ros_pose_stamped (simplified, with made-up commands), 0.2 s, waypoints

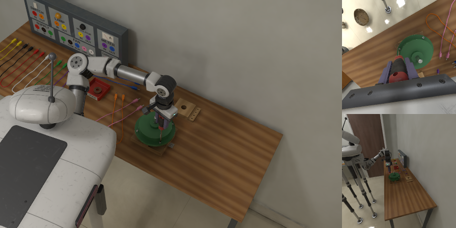R 534 -264 220, 0 0 -100, 40 92 0, 33. Base. Camera -461 -525 1569, 61 14 -78, 32 -94 8
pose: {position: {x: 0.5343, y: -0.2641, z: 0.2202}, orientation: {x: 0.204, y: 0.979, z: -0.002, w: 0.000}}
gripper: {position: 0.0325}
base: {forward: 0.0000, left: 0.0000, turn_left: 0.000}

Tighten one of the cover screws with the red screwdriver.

pose: {position: {x: 0.5345, y: -0.2651, z: 0.2202}, orientation: {x: -0.066, y: 0.998, z: -0.002, w: 0.001}}
gripper: {position: 0.0012}
base: {forward: -0.0001, left: 0.0000, turn_left: 0.000}
